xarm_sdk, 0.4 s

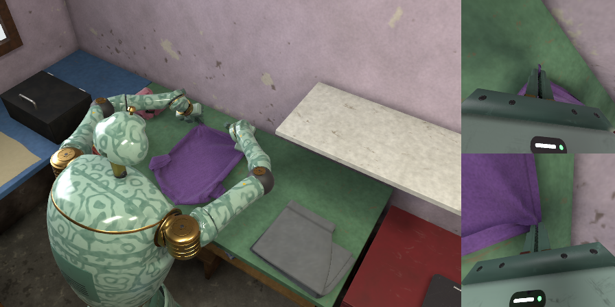R 728 -74 45, 51 14 -85, 84 10 53, 3. L 730 184 50, 52 -15 -84, 37 -85 38, 4. Base. Camera -346 -727 1296, 57 40 -72, 57 -82 0
right.set_servo_cartesian([728.0, -74.3, 45.2, 148.0, -3.9, 99.3])
right.set_gripper_position(26)
left.set_servo_cartesian([730.2, 184.2, 49.7, 155.9, -23.0, 33.2])
left.set_gripper_position(30)
base.move(0.0, 0.0, 0.0)

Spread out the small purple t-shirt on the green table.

right.set_servo_cartesian([750.8, -73.9, 19.4, 146.7, -3.5, 99.3])
right.set_gripper_position(42)
left.set_servo_cartesian([752.8, 184.6, 23.5, 155.0, -24.3, 34.0])
left.set_gripper_position(40)
base.move(0.0, -0.1, 0.0)
